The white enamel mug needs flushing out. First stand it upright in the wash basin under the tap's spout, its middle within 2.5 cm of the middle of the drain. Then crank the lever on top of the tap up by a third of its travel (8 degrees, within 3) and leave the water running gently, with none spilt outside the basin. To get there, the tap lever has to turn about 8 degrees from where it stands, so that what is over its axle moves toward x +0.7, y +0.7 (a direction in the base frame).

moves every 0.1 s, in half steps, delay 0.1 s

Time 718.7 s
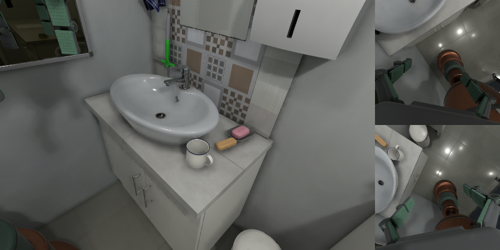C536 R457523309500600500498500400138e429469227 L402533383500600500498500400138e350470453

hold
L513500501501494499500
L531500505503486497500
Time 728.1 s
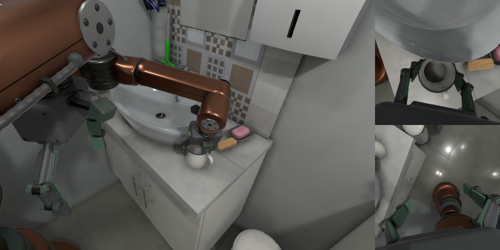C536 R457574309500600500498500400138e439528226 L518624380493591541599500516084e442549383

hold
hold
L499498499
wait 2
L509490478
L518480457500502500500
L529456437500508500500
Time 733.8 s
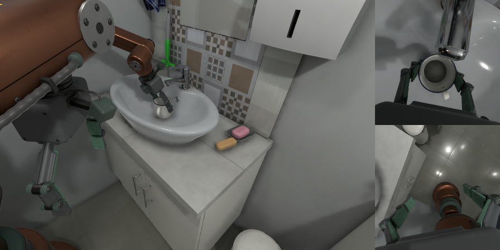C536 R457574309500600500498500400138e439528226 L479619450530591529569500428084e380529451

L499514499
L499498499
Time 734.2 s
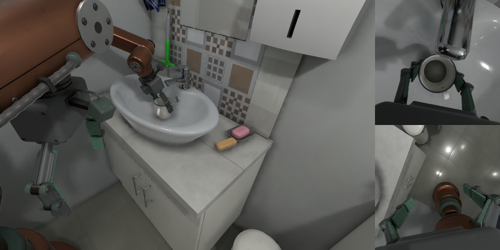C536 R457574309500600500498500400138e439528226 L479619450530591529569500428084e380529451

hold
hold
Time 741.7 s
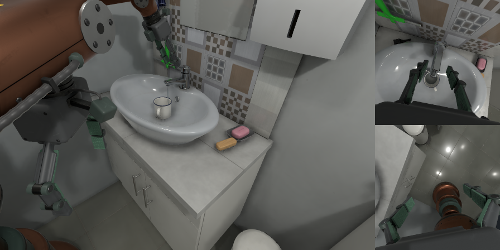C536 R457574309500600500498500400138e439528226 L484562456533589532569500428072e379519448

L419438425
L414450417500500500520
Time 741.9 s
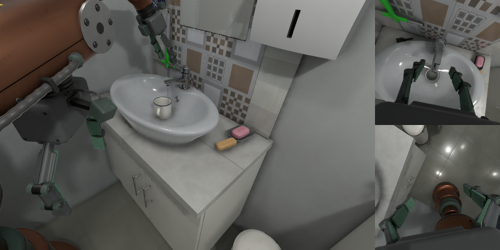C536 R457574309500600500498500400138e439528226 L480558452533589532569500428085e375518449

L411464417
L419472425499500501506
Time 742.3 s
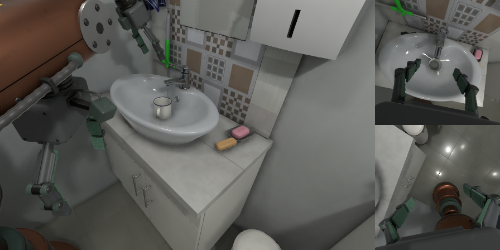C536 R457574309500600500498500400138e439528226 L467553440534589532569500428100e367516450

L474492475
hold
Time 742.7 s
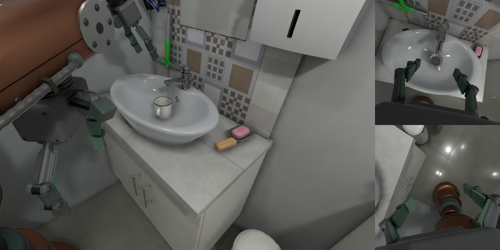C536 R457574309500600500498500400138e439528226 L464552437533589532569500428100e366516451

hold
hold
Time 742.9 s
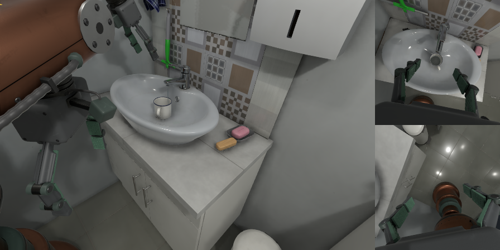C536 R457574309500600500498500400138e439528226 L464552437533589531569500428100e366516451

hold
hold
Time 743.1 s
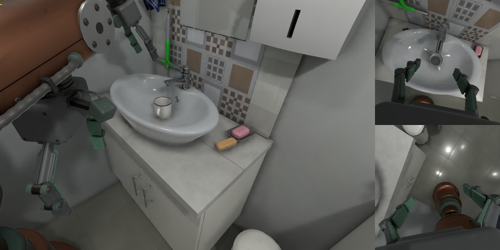C536 R457574309500600500498500400138e439528226 L464552437533589531569500428100e366516450

hold
hold
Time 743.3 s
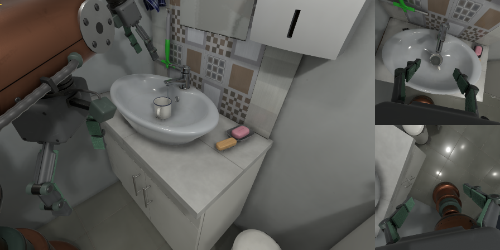C536 R457574309500600500498500400138e439528226 L464552437533589531569500428100e366516451

hold
hold
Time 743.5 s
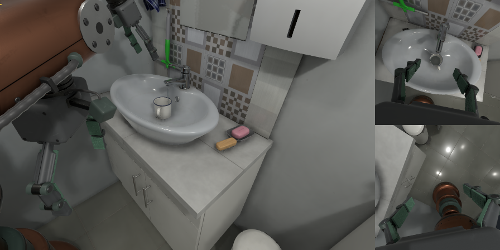C536 R457574309500600500498500400138e439528226 L464552437533589531569500428100e366516451

hold
hold
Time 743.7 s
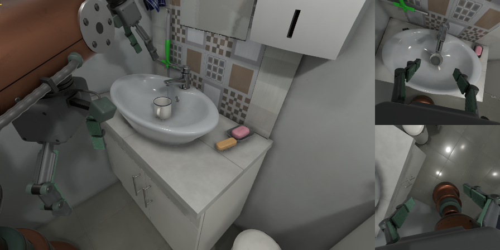C536 R457574309500600500498500400138e439528226 L464552437533589531569500428100e366516450

hold
hold
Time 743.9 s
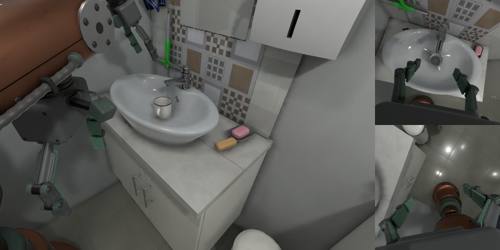C536 R457574309500600500498500400138e439528226 L464552437533589531569500428100e366516450

hold
hold
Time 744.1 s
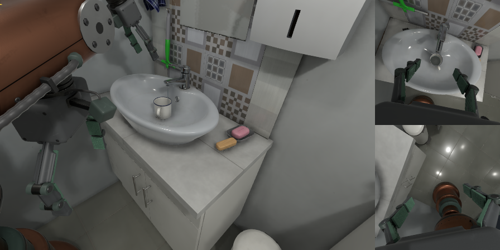C536 R457574309500600500498500400138e439528226 L464552437533589531569500428100e366516450

hold
hold
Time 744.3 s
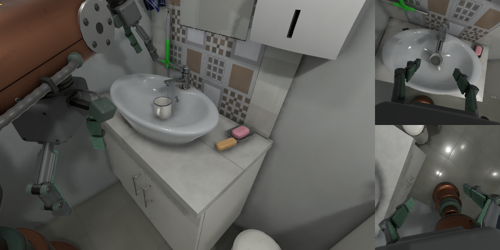C536 R457574309500600500498500400138e439528226 L464552437533589531569500428100e366516450

hold
hold
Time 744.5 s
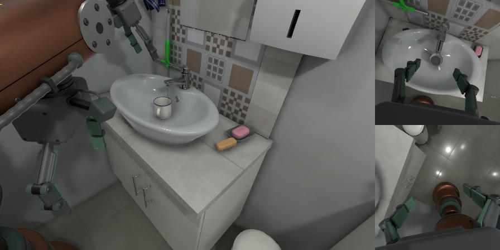C536 R457574309500600500498500400138e439528226 L464552437533589531569500428100e366516450

hold
hold
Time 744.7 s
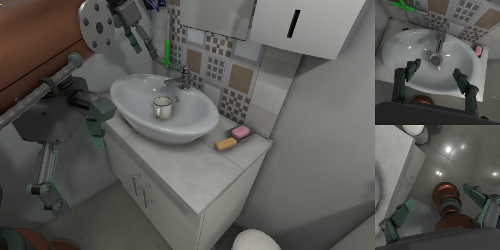C536 R457574309500600500498500400138e439528226 L464552437533589531569500428100e366516450

hold
hold
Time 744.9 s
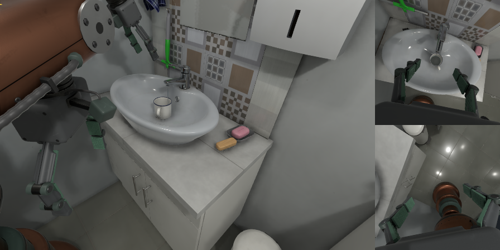C536 R457574309500600500498500400138e439528226 L464552437533589531569500428100e366516450

hold
hold
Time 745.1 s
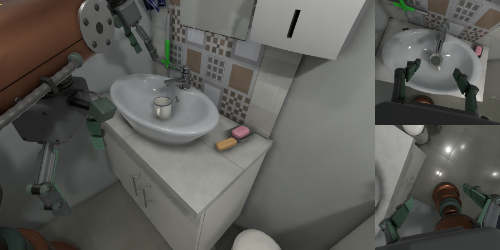C536 R457574309500600500498500400138e439528226 L464552437533589531569500428100e366516450

hold
hold
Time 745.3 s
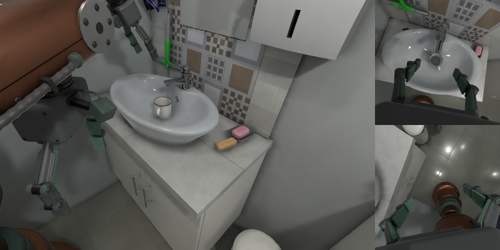C536 R457574309500600500498500400138e439528226 L464552437533589531569500428100e366516451

hold
hold
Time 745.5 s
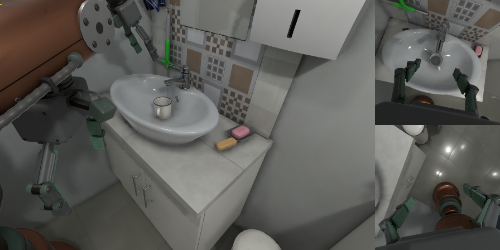C536 R457574309500600500498500400138e439528226 L464552437533589531569500428100e366516451

hold
hold
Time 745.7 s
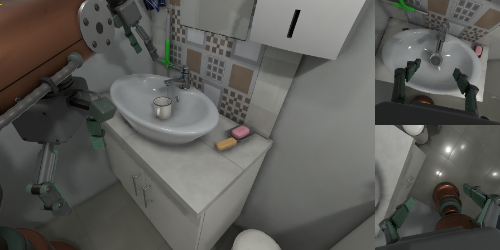C536 R457574309500600500498500400138e439528226 L464552437533589531569500428100e366516451

hold
hold
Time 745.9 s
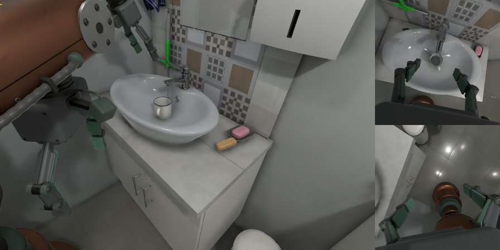C536 R457574309500600500498500400138e439528226 L464552437533589531569500428100e366516451

hold
hold
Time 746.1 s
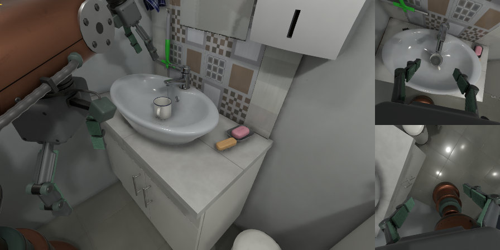C536 R457574309500600500498500400138e439528226 L464552437533589531569500428100e366516451

hold
hold
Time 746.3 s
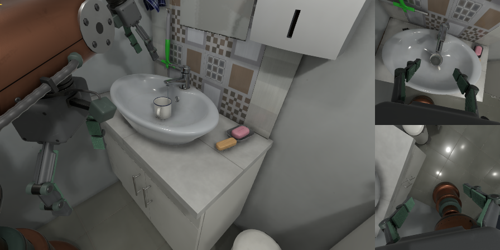C536 R457574309500600500498500400138e439528226 L464552437533589531569500428100e366516451

hold
hold
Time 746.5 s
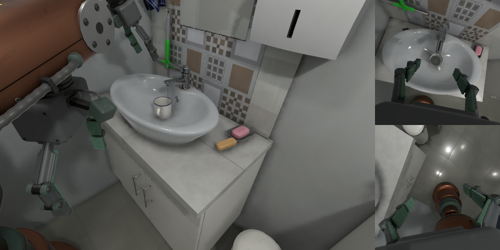C536 R457574309500600500498500400138e439528226 L464552437533589531569500428100e366516451

hold
hold
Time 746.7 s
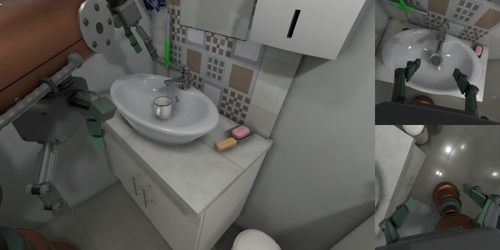C536 R457574309500600500498500400138e439528226 L464552437533589531569500428100e366516451

hold
hold
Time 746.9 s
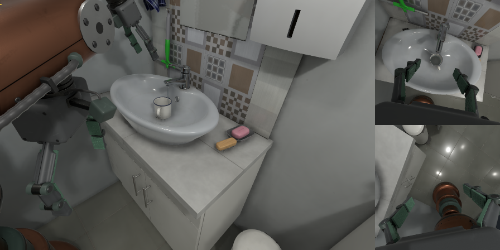C536 R457574309500600500498500400138e439528226 L464552437533589531569500428100e366516450

hold
hold
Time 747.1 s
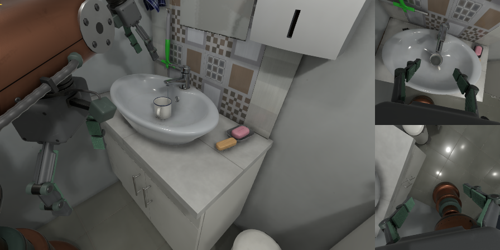C536 R457574309500600500498500400138e439528226 L464552437533589531569500428100e366516450

hold
hold
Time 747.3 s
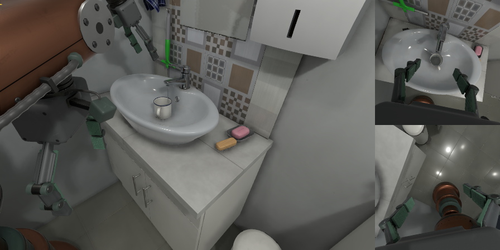C536 R457574309500600500498500400138e439528226 L464552437533589531569500428100e366516450

done
